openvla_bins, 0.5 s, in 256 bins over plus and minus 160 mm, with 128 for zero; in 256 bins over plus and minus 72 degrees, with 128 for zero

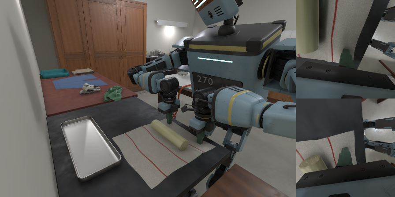R 115 124 786, 6 91 40, 81 -28 51, 0. L 228 186 638, 5 91 41, 81 -27 52, 0. Base. Camera 422, 1 -93 -38

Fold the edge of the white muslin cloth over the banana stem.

133 127 131 128 128 128 52 133 127 131 128 128 128 51 128 128 128
